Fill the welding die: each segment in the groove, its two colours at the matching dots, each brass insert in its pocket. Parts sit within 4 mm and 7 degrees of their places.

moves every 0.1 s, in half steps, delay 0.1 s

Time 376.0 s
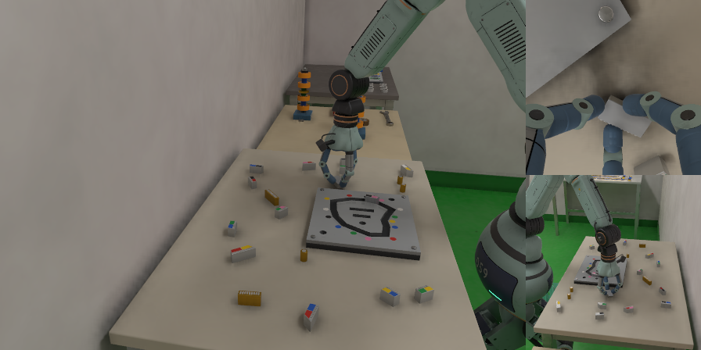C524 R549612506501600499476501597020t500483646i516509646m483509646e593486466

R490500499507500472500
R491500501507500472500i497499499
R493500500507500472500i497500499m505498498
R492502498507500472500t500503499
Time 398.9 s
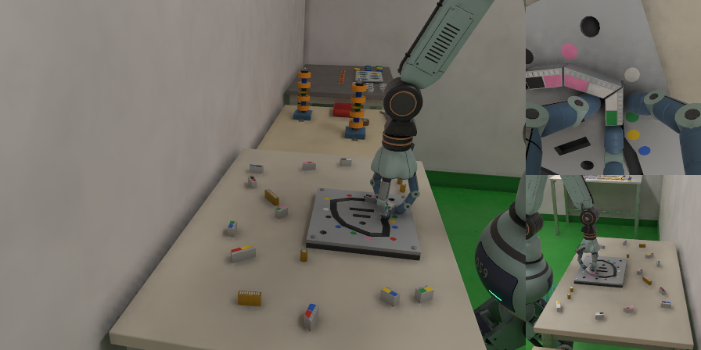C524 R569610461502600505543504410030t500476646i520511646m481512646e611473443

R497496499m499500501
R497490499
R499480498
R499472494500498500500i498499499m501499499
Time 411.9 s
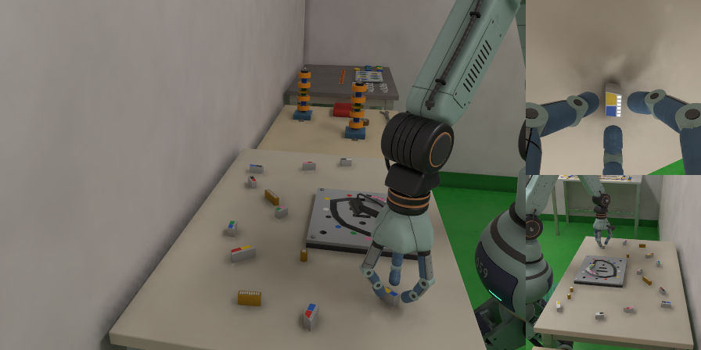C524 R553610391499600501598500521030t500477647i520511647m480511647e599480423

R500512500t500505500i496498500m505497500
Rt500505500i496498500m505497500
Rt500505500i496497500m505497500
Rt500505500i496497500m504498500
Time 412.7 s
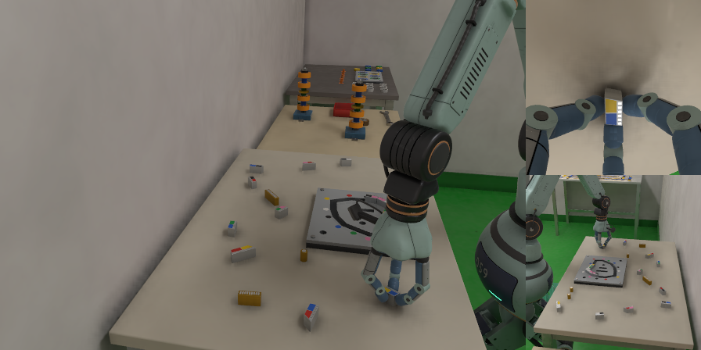C524 R553612391499600500598501521014t500485646i514508646m488507646e597481422

R500498500t500508496i490494495m508495496
R500492500t500508496m508495496
R500478500i491493495
R501464502500502500500t500508496m509495495
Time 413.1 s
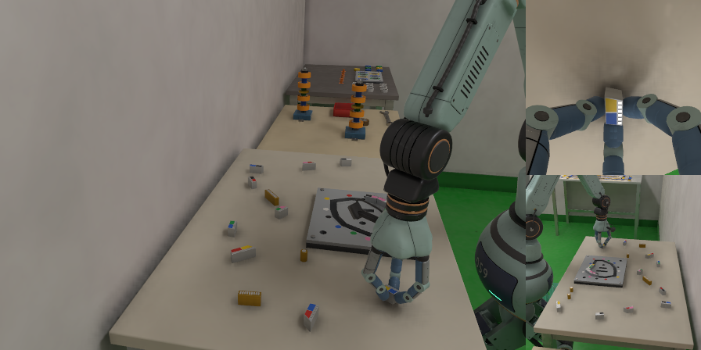C524 R553611391499600501598501521013t500485646i513508646m489507646e598481422

R505456516500508500500t500509496i490492494m509494495
R508456535500514500500t500510495i489491493m510493494
R512466561500524500500i488491493m511493494
R518480586503534501500
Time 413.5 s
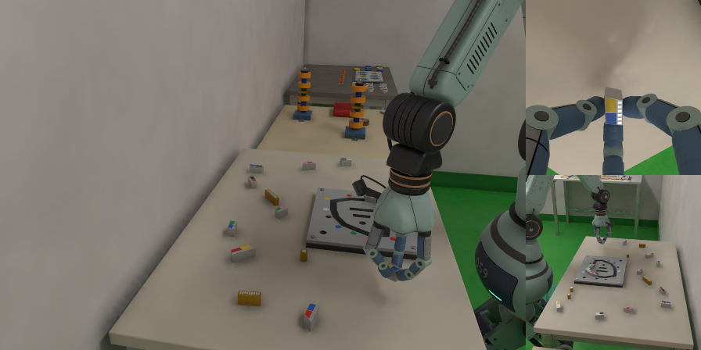C524 R554602396499600500599501513012t500485646i513508646m489506646e604477427

R521490607503544501500t500511495
R525496616504548502500m510494494
R524500619506548501500
R525502621504548500500
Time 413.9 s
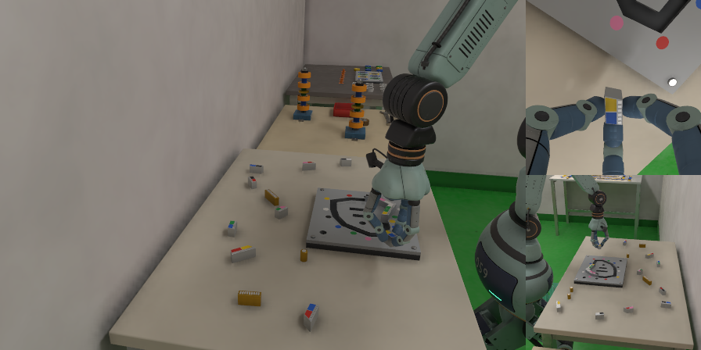C524 R559600423498600502597502476012t500485646i513508646m489506646e615472437

R522504611504546500500
R521506602504542500500i489490493
R515510582504534500500
R510512555504522500500
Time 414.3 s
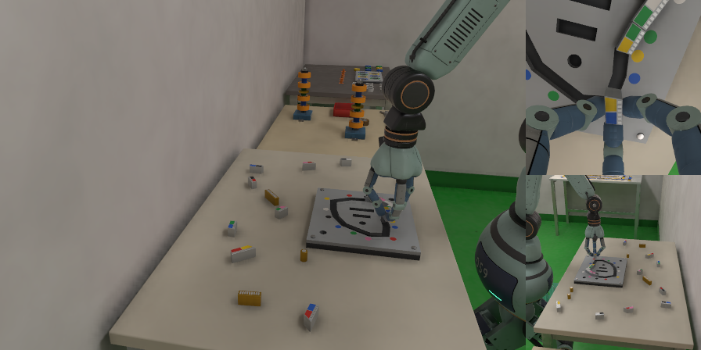C524 R563601443500600504587502450012t500485646i513507646m489506645e618471439

R506510529504512500500
R501508513
hold
hold
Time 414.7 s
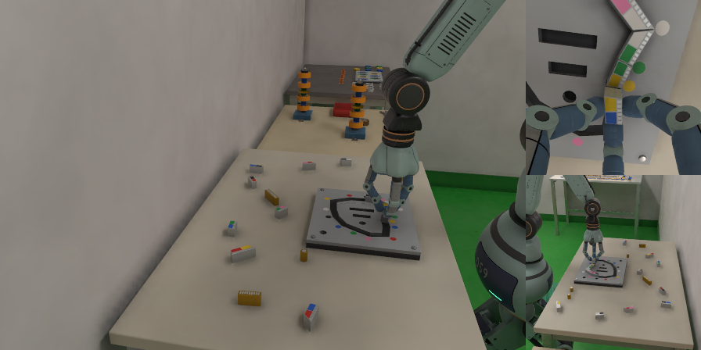C524 R564603449500600505583503444012t500485646i513507646m490506645e617471440

hold
Ri489490493m509494495
R501500497
R500502496503500501500
R500506496504500502500
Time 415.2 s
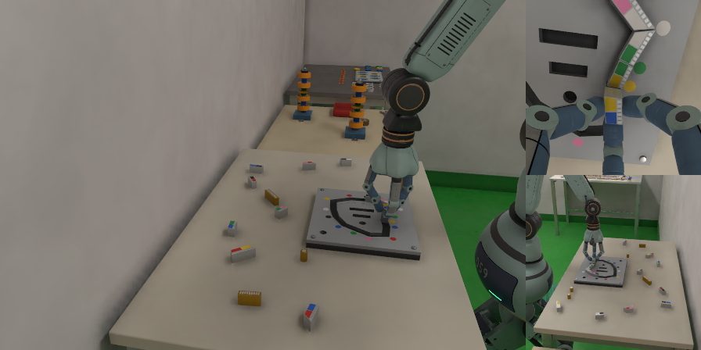C524 R564603448500600506583503444012t500485646i513507646m489506645e617471440

R501510497
R502510499
R500508500
R500506500
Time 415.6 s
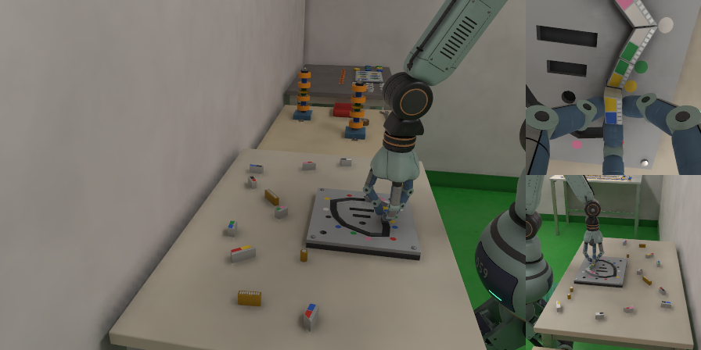C524 R564605448499600507583505444012t500485646i513507646m489506646e615472440

R500506500
R500508500m508494495
R500508500
R500508500
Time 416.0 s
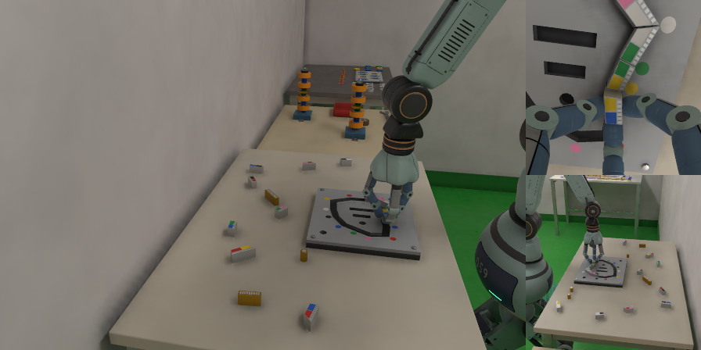C524 R564607448499600507583505444012t500485646i513507646m489506645e613472440

R500508500t501512494i489489493m508494496
R500508500
R500506500
R500506500
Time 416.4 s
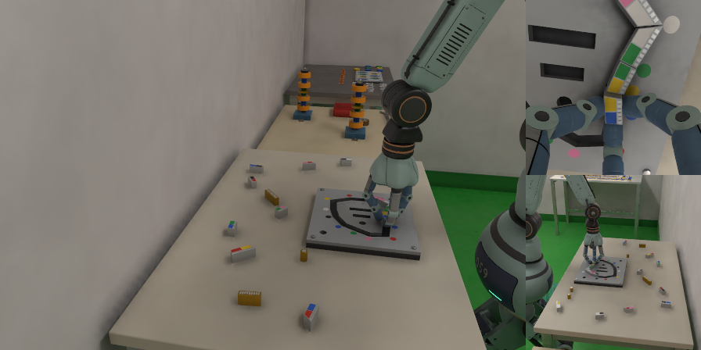C524 R564608448499600507583505444012t500485646i513507646m489506646e612473440

R500508500
hold
hold
R500500500
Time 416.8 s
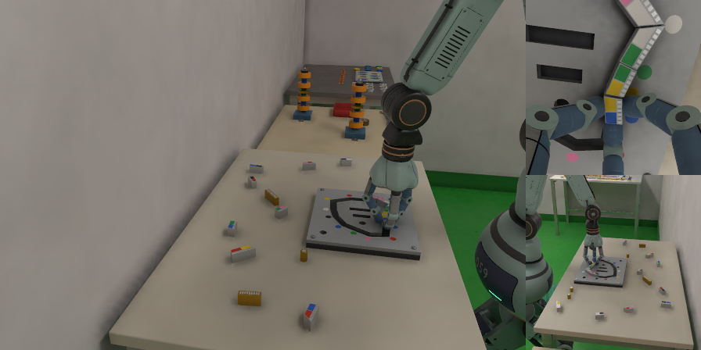C524 R564610448499600507583505444012t500485646i513507646m489506646e611473440

hold
Rt501511494m507495496
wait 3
Rt500507497i494494496m504497498
Rt500501500i499499500m501500500
Rt500498500i502501500m498501500
Rt500496500i503502500m496502500
Rt500493500i506504500m491505500
Rt500493500i507504500
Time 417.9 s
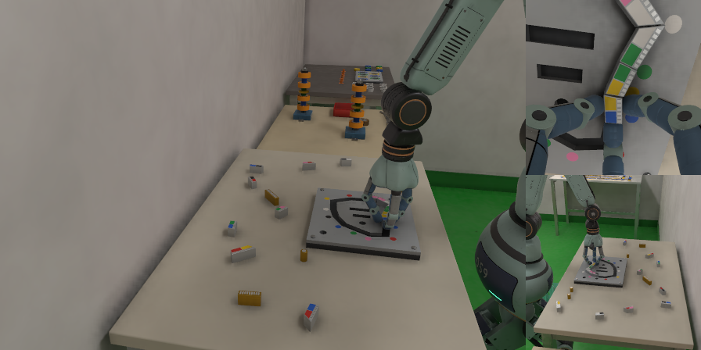C524 R564610448499600507583505444018t500482646i516509646m487507646e611473440

Rt500496500
hold
hold
R500496500i500500501
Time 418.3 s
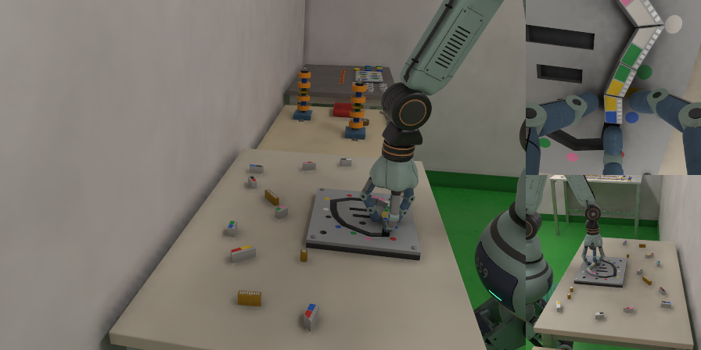C524 R564610448499600507583505444032t500476646i522512646m480511646e611473440

R500486500
R499474498i499499500
R493468488500502500500t500502499i498499499m502499499
R480466472500504500500t500505498i494497497m507496497
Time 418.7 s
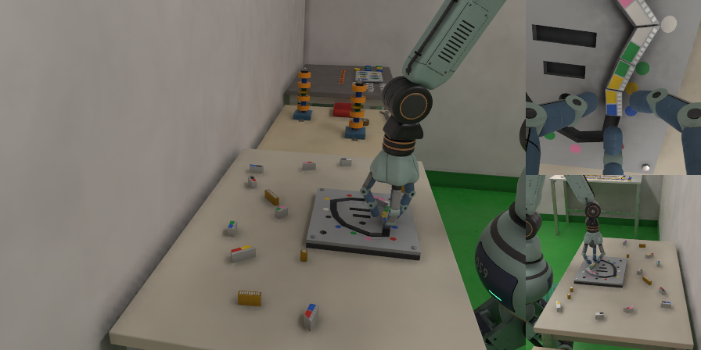C524 R563605447499600507582505443031t500477646i521512646m480511646e615472440

R464470449500508500500t500501499i498499499m502499499
R445480423497512499500t500504499i494497498m506497498
R432492401496514500500t500507497i490495496m508495496
R421498387496514500500t500508497i489494495m510494495
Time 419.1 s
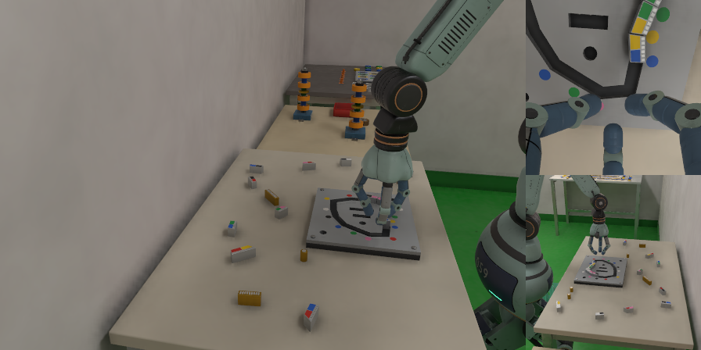C524 R553600431499600506577505437018t500482644i515509644m486508644e611473437

R419500383496516500500t500495502i505503503m494504503
R419504383496516500500
R416506380494516501500
R418512382494516501500
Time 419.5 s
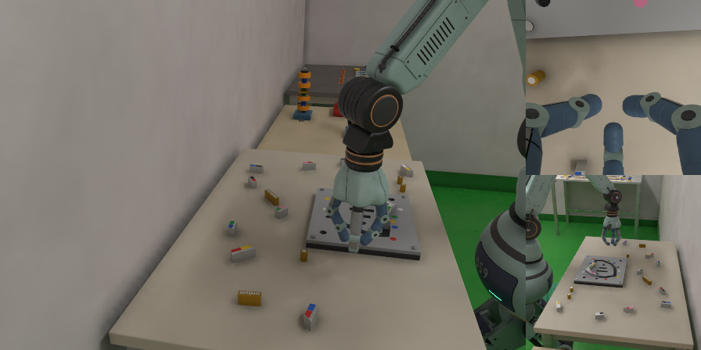C524 R535600405500600504570503428027t500478646i518511646m482511646e596480428

R421516387494516501500
R425518394496516500500
R439518413497512502500
R457516437497508502500
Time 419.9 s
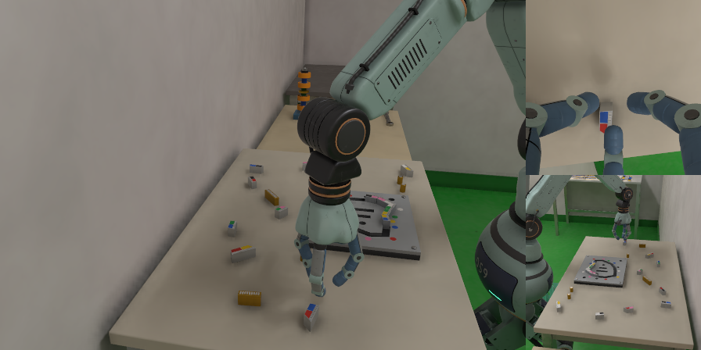C524 R522603385501600502562501422029t500477646i519511647m481511647e586489419

R475510464497506502500
R489504486
hold
R498500501
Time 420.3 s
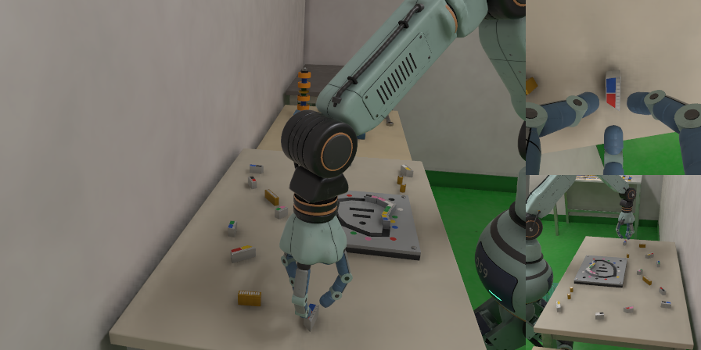C524 R517605378500600501559501420029t500477646i519511647m481511647e581495414

hold
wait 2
R500508500
R500516500
R500524500
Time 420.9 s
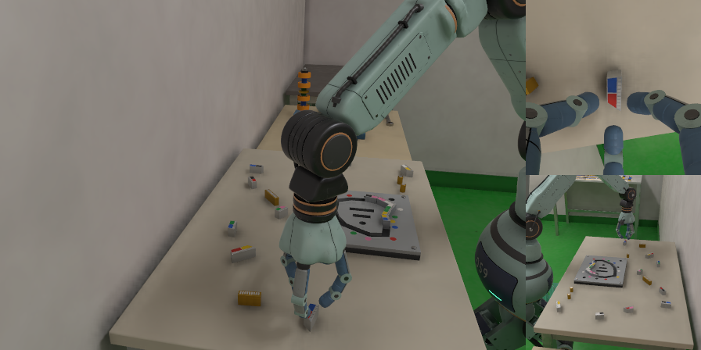C524 R517606378500600500559501420029t500477646i519511647m481511647e581495414

R500528500
R500526500
R500520500t500504500i496497500m504497500
R500510500
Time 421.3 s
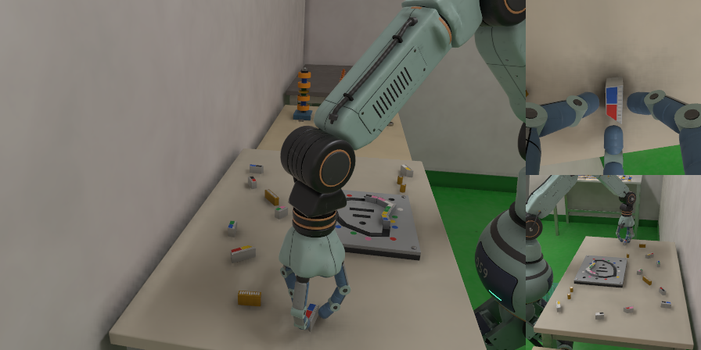C524 R517612378500600500559501420029t500477646i519511647m481511647e578498413

Rt500504500i495497500m504497500
Rt500504500i495497500m505498500
Rt500504500m504498500
Rt500502500i499499499m501500499
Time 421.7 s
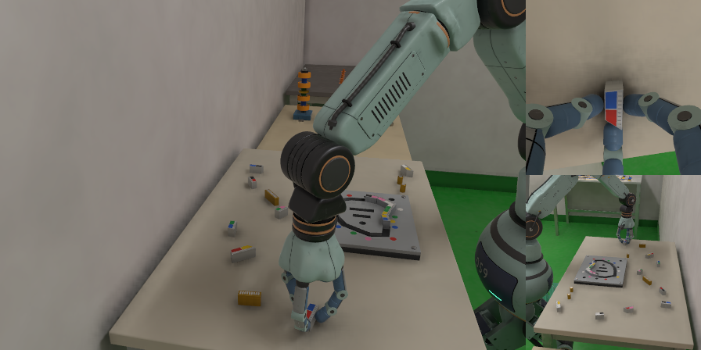C524 R517613378500600500559501420018t500482646i514508647m485508647e578498413

Rt500502499i495497497m504497498
Rt500506497i490494494m508495495
Rt500508496i487492493m512493494
R500496500i488493493m511495494
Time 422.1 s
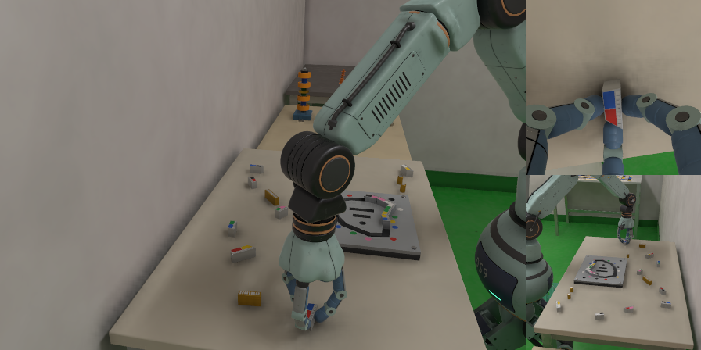C524 R517613378500600500559501420014t500484646i513507646m487507646e578498413

R500488500t500508496m510496495
R501472502i488493493
R505460504
R515454517t500508496i487492493
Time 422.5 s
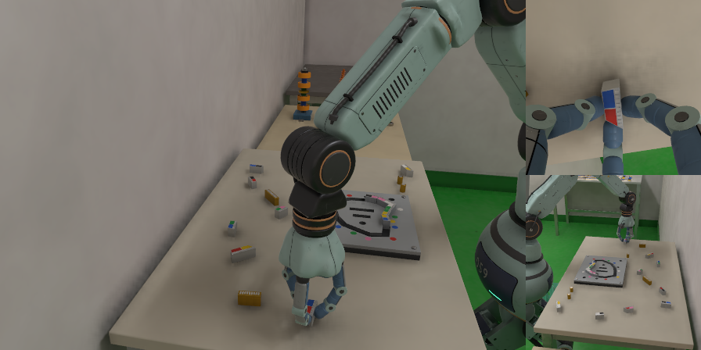C524 R517608378500600500559501420013t500484646i513507646m488506645e580495414

R527456535t500509496
R545468562501502497500
R560482583
R569494596503500498500
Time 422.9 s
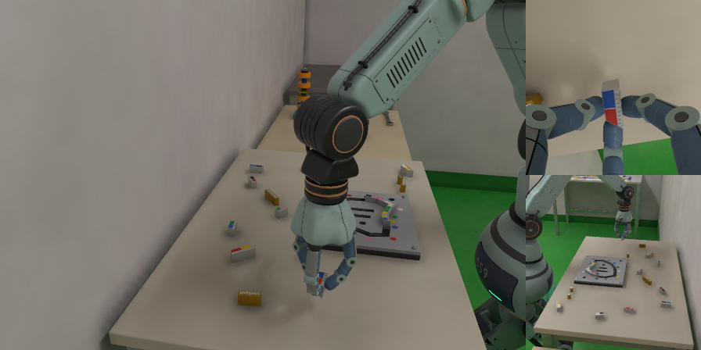C524 R525601388500600500559500419013t500484646i513507646m489506645e589486422

R575498602
R577500603503500498500
R580500606
R576500604503500498500
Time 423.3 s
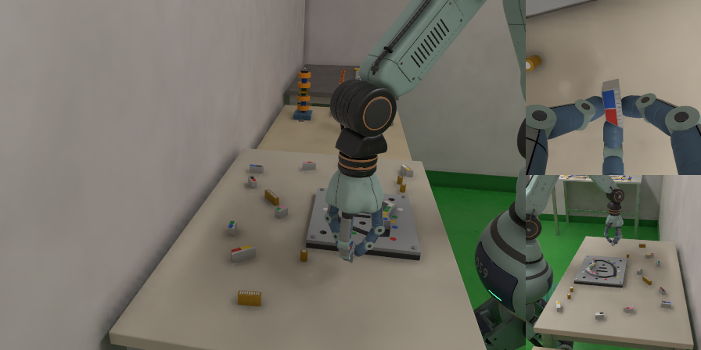C524 R538600408500600502559501419013t500485646i513507646m489506645e599479430

R575502602
R572506597505500497500
R563508586
R543508563
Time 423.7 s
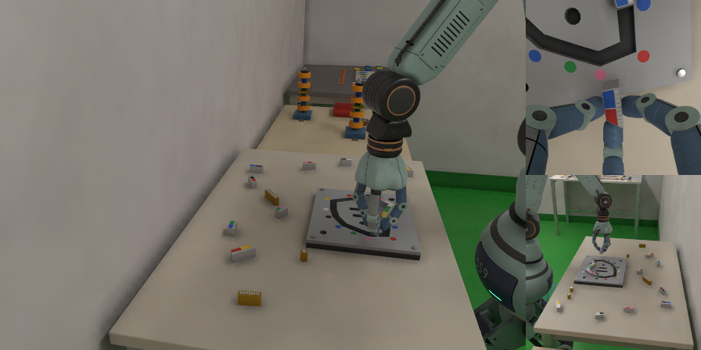C524 R554601430501600503559502419013t500485646i513507646m489506645e611473437

R530510540
R514508519
R504506507i487491492
hold
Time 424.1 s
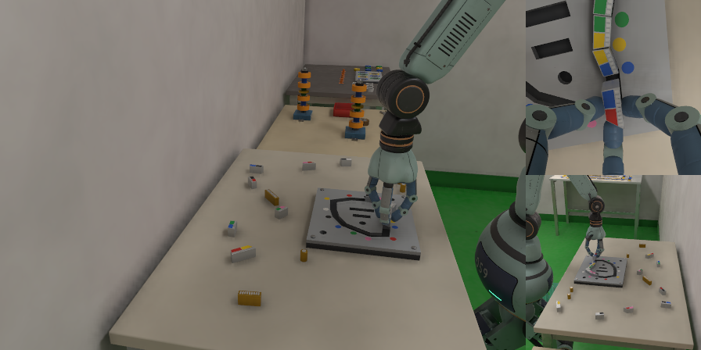C524 R562603440502600504559502419013t500485646i513507646m489506645e615472439

R498502501503500501500
hold
R500500500
hold
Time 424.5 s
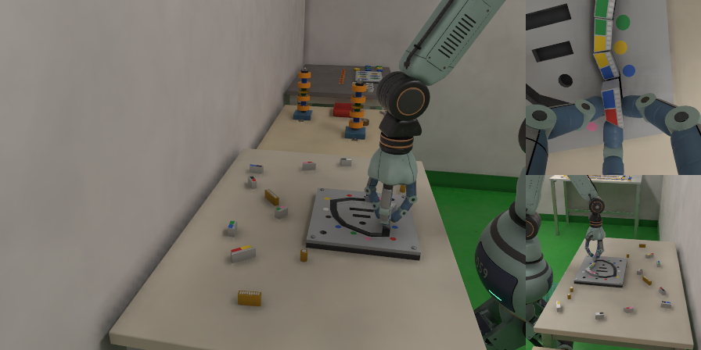C524 R561603440502600505559503419013t500484646i513507646m489506645e614472439

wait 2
R501502497
R502504496
R502508496
R502510499498500501500
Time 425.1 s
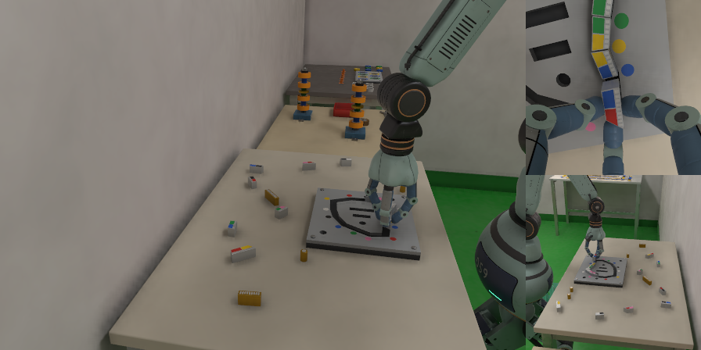C524 R562604439502600505559503419013t500484646i513507646m489506645e614472439

R500508500t501509495i487490492m508497496
R500506500
R500506500
R500508500
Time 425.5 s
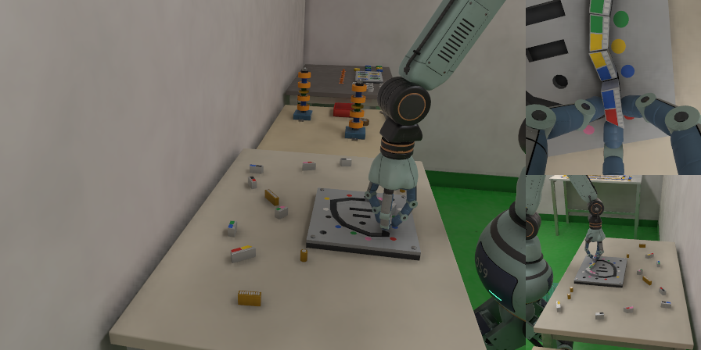C524 R562606439501600504559503419013t500485645i513507646m489507645e613472439

R501508502
R501508502
R499508503
R498508501
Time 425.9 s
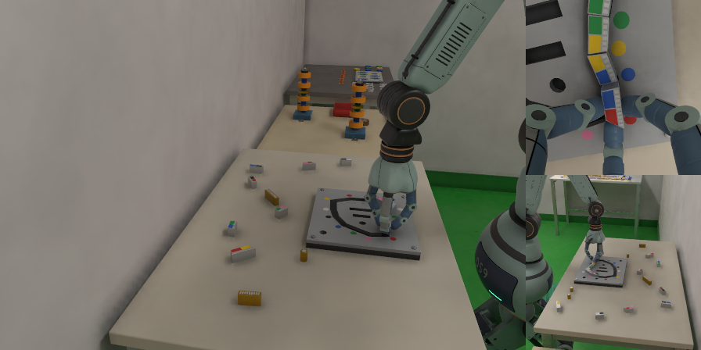C524 R562608440501600505559503419013t500485645i513507646m489507645e610473439

R500506500
R502506499
R500508500
R500506500
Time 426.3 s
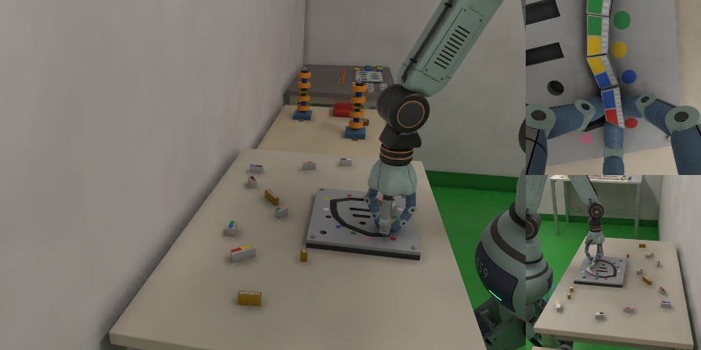C524 R562610439501600505559503419013t500485645i513507646m489507645e609474439

Rt501509496i487491492m507496497
hold
hold
Rt500505498i493495497m504498499
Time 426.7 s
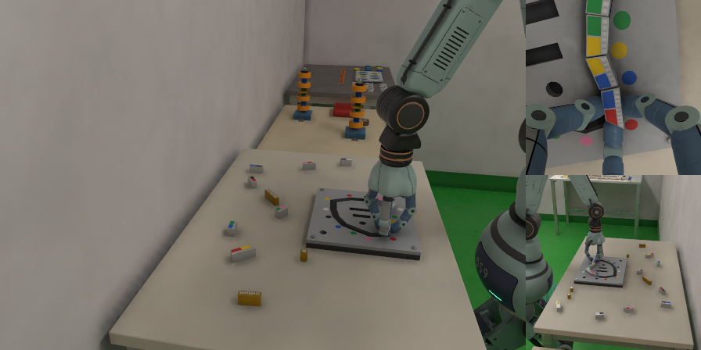C524 R562610439501600505559503419013t500484645i513507646m488506646e609474439

Rt500500499i500500501m500500499
Rt500498500i502501500m498501500
Rt500496500i504502500m497503500
Rt500494500i507504500m494505500
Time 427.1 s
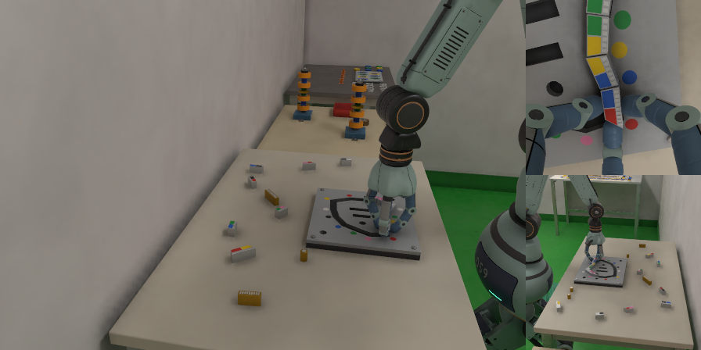C524 R562610439501600505559503419017t500481646i514508646m486507646e609474439

Rt500493500i508505500m494504500
Rt500497501i507505501m493504501
Ri506504501m493504502
R500500500m494504502
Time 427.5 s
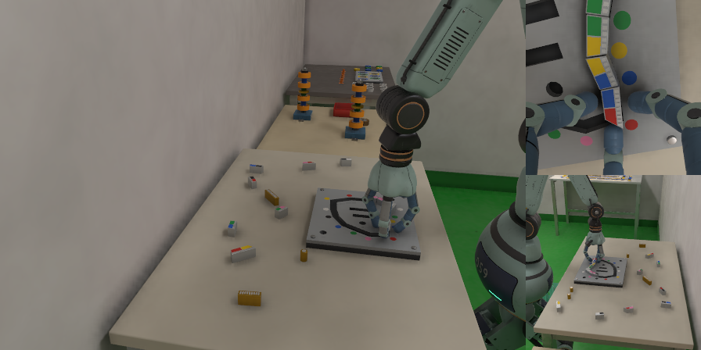C524 R562610440501600504559503419030t500476646i522512646m482510645e609474439

R500496500m494503502
R498488501i499500500m495503502
R499476503i497499500m498501501
R495468515500504500500t500502499i498499499m502499499
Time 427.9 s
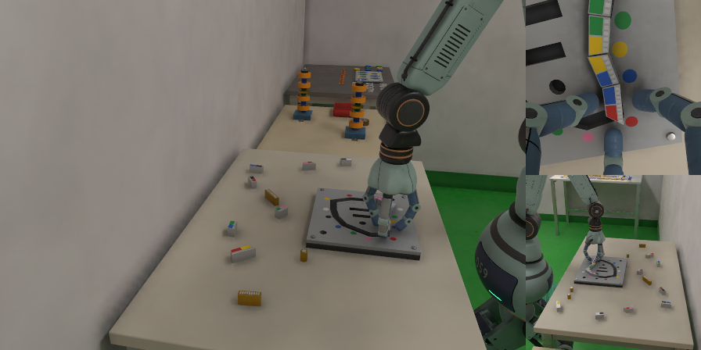C524 R562608440501600505559503419035t500477647i523513647m477513647e610473439

R488464533500510500500t500506498i494496498m508495497
R478470563499518498500t500502499i498498499m503498498
R468482593500526500500t500504499i493496498m507496498
R458492618500534500500t500497501i501501501m499501501
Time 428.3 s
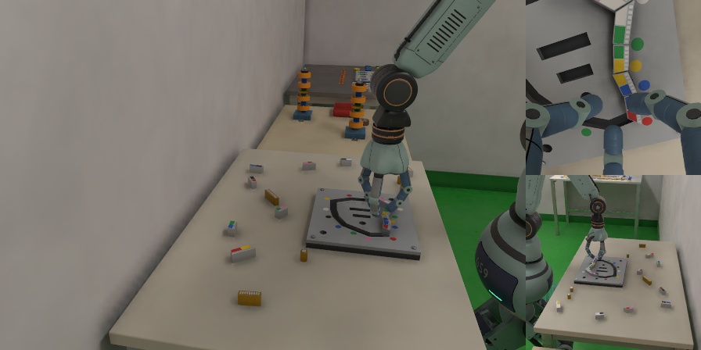C524 R558601450502600504550502414026t500480645i519511645m482511645e614472440

R455498629498536501500
R453500637499538503500m497502502
R452500640501538502500
R451500641501540502500
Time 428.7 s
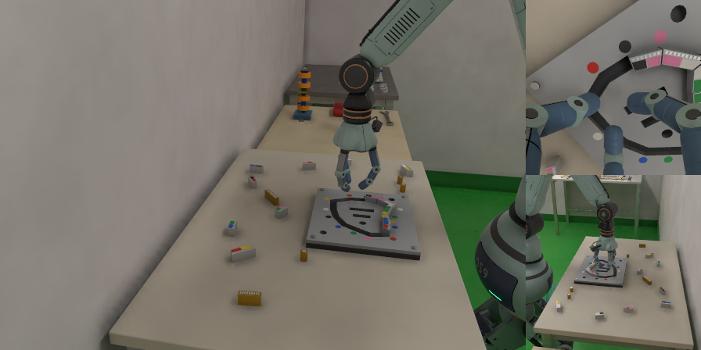C524 R547600482502600501522501402029t500478646i520511646m480511647e602477451

R451504641501540502500
R451508638501538502500
R451512638501538502500
R454516634501538502500
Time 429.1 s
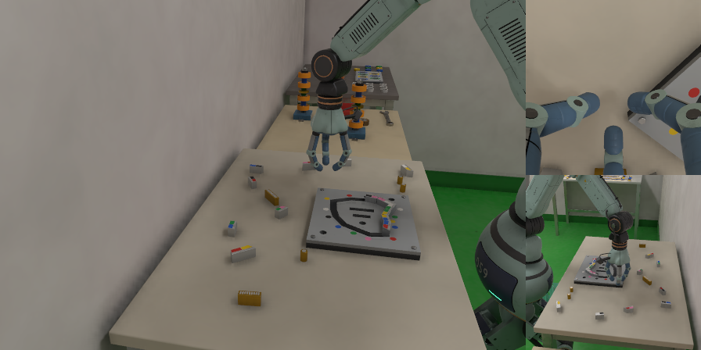C524 R537601512501600500493500400029t500478646i520512646m480512647e591487467

R458518622501534502500
R466518601503528501500
R477514569503520501500
R485510537501512502500
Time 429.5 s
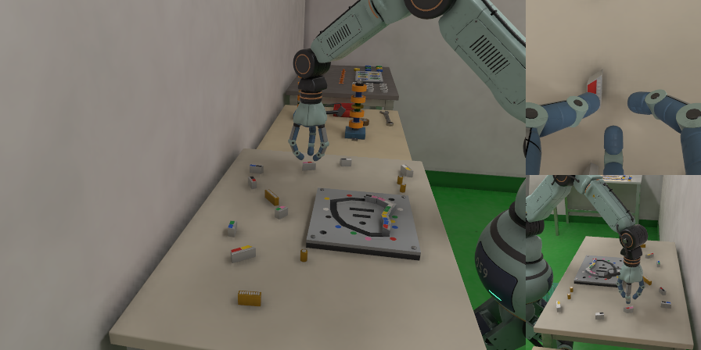C524 R530604532501600499474500404029t500478646i520512646m480512647e585497478

R494504518
R497502507
hold
hold
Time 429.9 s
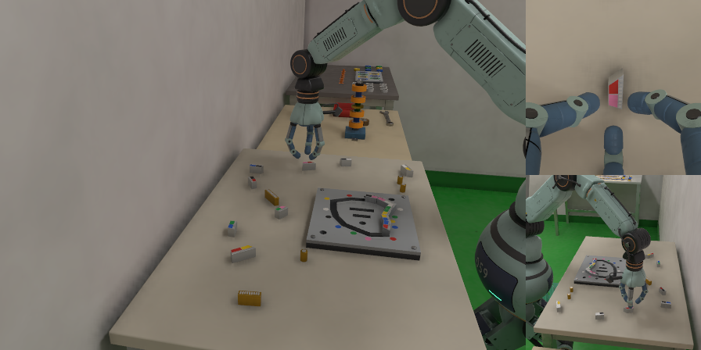C524 R529605536500600500470500405029t500478646i520512646m480512647e583501482

hold
R501506497
R500514496501502502500
R500524496
R501530497
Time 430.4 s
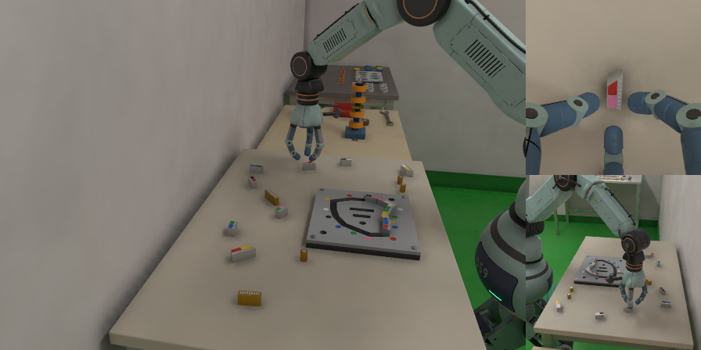C524 R529607535500600500469500405029t500478646i520512646m480512647e583501482

R502528499
R500520500t500504501i496498501m505497500
R500508500
Rt500505500i496497500m505497500
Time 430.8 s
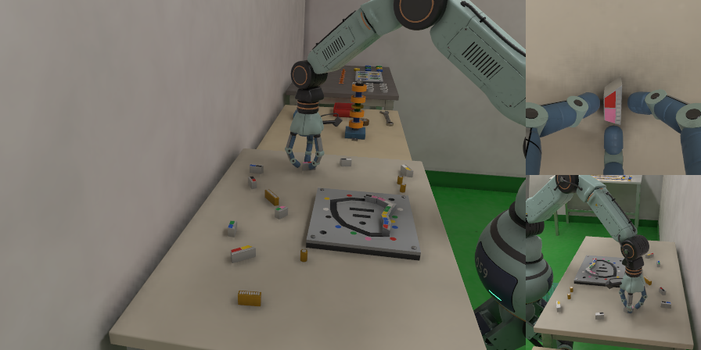C524 R529613535500600500469500405026t500479647i519511647m482511647e582503483

R500500500t500506500i495497500m505497500
Rt500504498i496497498m504498498
Rt500507497i491495496m508495496
Rt500509495i488493493m511493493
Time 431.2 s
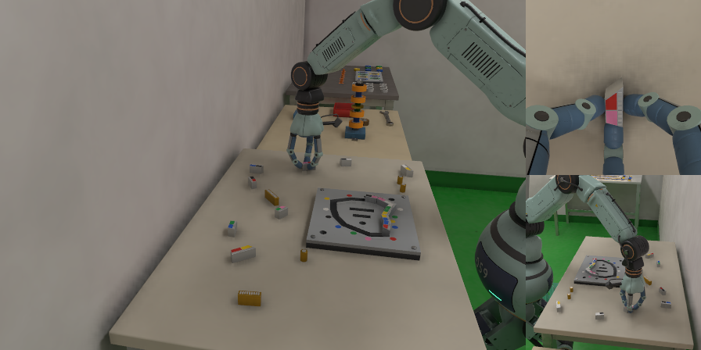C524 R529613535500600500469500405017t500484647i515509647m486508647e582503483

hold
Ri489493494
R500494500i489493494
R500488500t500509496
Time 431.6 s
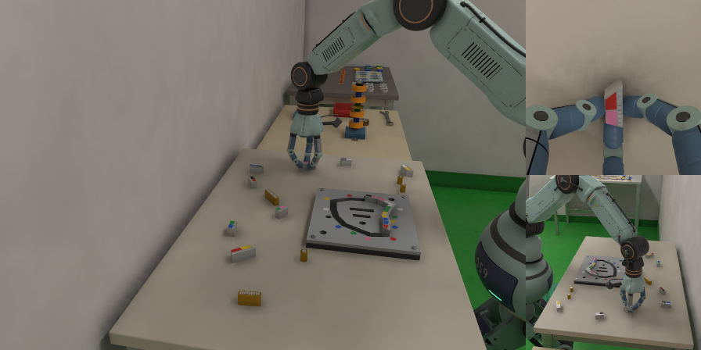C524 R529613535500600500469500405013t500485646i513508646m488507645e582503483

R502472499i488493493m510495495
R503460493i488492493
R506454475502502499500
R512456450501506497500m510494495
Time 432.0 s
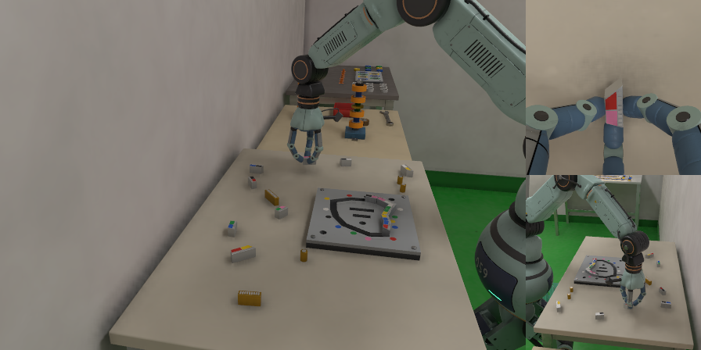C524 R529607534499600500469500405013t500485646i513508646m488507645e583500481

R522468418501508497500
R530482389499510498500
R535492370499510498500
R537498362501512497500
